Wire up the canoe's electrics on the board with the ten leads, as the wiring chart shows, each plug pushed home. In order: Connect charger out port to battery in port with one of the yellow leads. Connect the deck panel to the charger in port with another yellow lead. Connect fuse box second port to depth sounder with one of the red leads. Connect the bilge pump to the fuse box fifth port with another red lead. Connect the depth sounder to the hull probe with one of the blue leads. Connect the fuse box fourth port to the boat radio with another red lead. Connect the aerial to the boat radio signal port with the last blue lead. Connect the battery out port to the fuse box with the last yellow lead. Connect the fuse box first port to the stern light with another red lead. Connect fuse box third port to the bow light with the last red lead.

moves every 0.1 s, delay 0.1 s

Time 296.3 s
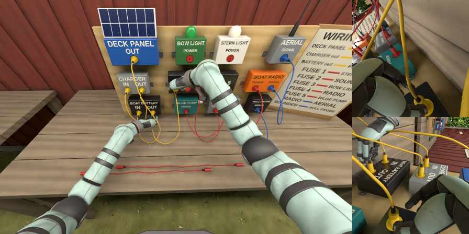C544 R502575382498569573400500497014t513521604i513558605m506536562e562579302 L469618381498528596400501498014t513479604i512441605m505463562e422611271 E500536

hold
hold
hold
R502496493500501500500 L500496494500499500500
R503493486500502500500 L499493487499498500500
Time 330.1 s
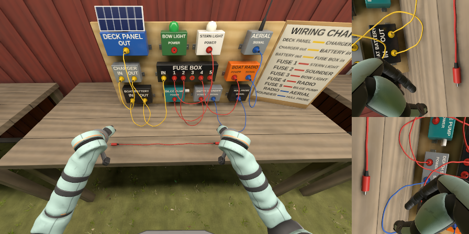C544 R560612342565571526463500593012t513522604i513557605m505537562e577617259 L421612342435571527461500408012t513478605i513443605m506464562e412616254 E500536

R490520508500518500500e486495516 L505520508500482500500
R490520508500517500500e488493517 L505519508501482500500
R492519507500515500500e485495513 L505518506501485500500
R494518506500513500500 L504517505500488500500
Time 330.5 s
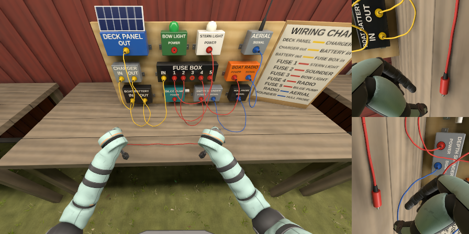C544 R556621346570571506491500600012t513522604i513557605m505537562e568616265 L423621346430571508489500401012t513478605i513443605m506464562e424618258 E500536

R496517503500509500500 L502517503500492500500
R497515501501504500500 L501516501500495500500
R499514500 L501514499
R500511499500501501500 L501511499
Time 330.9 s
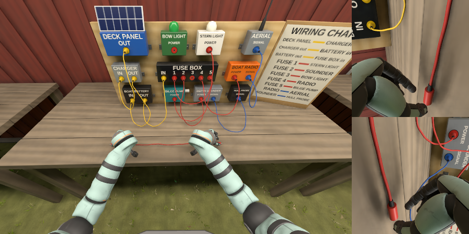C544 R554629347571570496505500600012t513522604i513557605m505537562e563615267 L424629347429571498502500400012t513478605i513443605m506464562e429618260 E500536

R500507499 L500507499
R500504499 L500504499
hold
R501500499t500501500i500499500 L500500499
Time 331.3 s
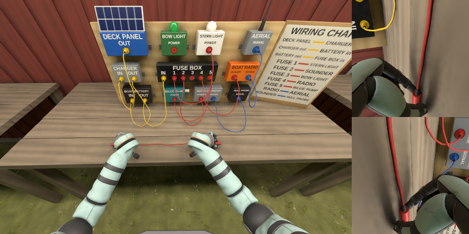C544 R554633348571571496506500600012t512522604i513557605m505537562e563616266 L424633347429571498503500400012t512478605i513443605m506464562e428618259 E500536

Rt501507499i501493499m500500499
Rt502512497i502487497m500500497
Rt502513497i502486496 Le496499502
Rt501507499i501492498m500500497 L500499500t501500500e481493508
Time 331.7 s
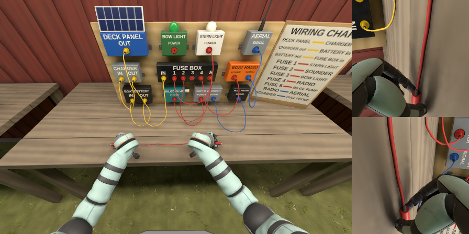C544 R554633348571571496506500600005t513527603i513553605m505537561e563616267 L424634348429571498503500400012t512478604i513443605m506464562e428619259 E500536

Rt500497501i500501500m500500497 Le466486514
Rt500495501i500503501 L500499500e461480517
Rm500500499 Le463476519
R500500500t501498501i500502501m500500502 Le465472521
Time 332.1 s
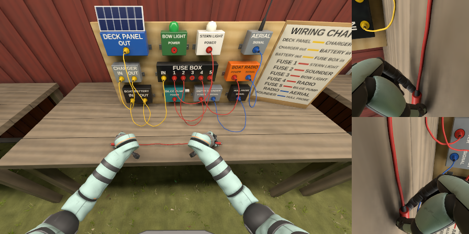C544 R554633348571571496506500600005t512527604i513552604m506537557e563616267 L425633348429571498503500400012t512478604i513443605m506464562e416613264 E500536

Rt501498501i500504501 Le469468523
Rm500500503 Le473465524
Rt501501500i500501500 Lt501499500i500502500e477463524
Rt501507499i501495499 L500499499t501495500i500505500e486473517
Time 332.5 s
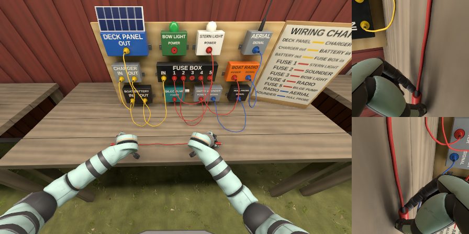C544 R554633348571571496506500600007t512525604i513553605m506537559e563616267 L425634348429571499503500400012t512478604i513443605m506464562e403600274 E500536

R501498500t502513496i502488496m500500498 L499498499e494488507
R501498500500500500500t503519493i503482493 Lt501495500i501506500e498497502
Rt502516494m500500497 L500498499t501495500i501506500
Rt501510497i502490497m500500497 Li501507500
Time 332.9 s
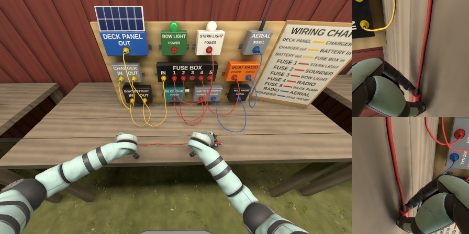C544 R554633348571571496506500600002t513529604i513550604m506537559e563616267 L424633347429571498503500400007t512474604i513447606m506464562e399592278 E500536

Rt501505499i501494499 Lt500495500
Rm500500497 Lt500495498i501509497m500500499
Lt501487495i503516493m500500498
R500496499500499500500t500508498i501492498m500500498 L501496499500501500500t502480492i504522490m500500497
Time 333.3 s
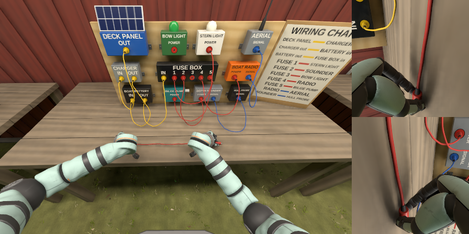C544 R554633348571571496506500600003t513528604i513550605m506537556e563616266 L424633347430571498503500400003t513472605i513449607m506464562e398592278 E500536

R499493499500498500500 L502493499500502500500t502483494i503516493
R498488499500496500500 L504487499500504500500t501489497i501509497m500500497
R496483499500493500500i501492497m500501499 L505482498500506500500t502491497i501508497
R495478497500491501500e508498503 L508475497500509500500m500500497
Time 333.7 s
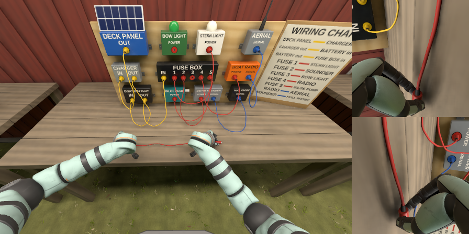C544 R553630348571571498503500600003t512528604i513550605m506537554e563616266 L425631347430571500499500400002t512472604i514451606m506464559e398592277 E500536

R495474496500489501500 L511469497500511500500
R496474495500487500500e513497503 L515464495499512499500m500500497
R497474493499486500500e516496502 L518461493499513499500
R497475491499486500500e514497501 L521458491499514499500t501490497i501511496m500500498
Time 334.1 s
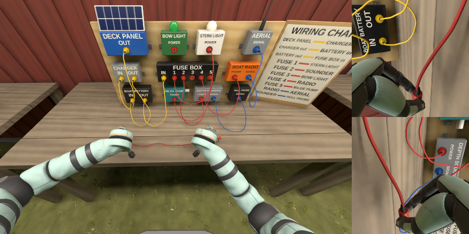C544 R551620347570571510486500599003t512528604i513550605m506538553e568615267 L430618346431572511483499401003t513472604i514450606m506463556e394587278 E500536

R497475490500485501500t502510497i502491497 L523456490499514499500t501487496i501513495m500499498e496483509
R498475490500485501500t502512496i502489496 L523455489500514500500t502485495i502515494e498483511
R498475490499485500500t502514495i502487495 L524454490500515500500t502483494i503516494
R498476490499485500500t501510497i501490497 L524454490499515499500t502481493i503518493
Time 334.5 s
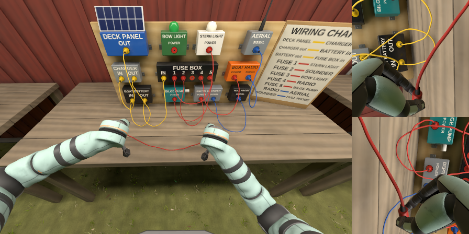C544 R549610344565572525464501593003t513528604i514550605m506538553e574614267 L439600343436572525462499407003t513472604i513451605m506463554e392580281 E500536

R498476490499485501500t501508498i501492498 L523454490499514499500t503480492i504520491
R499475490500485501500 L523455490499514499500m500500499e503471517
R498475490500485500500 L524455490499515499500e503467516
R498475490499485500500i502491497 L524454490499515499500e506470515
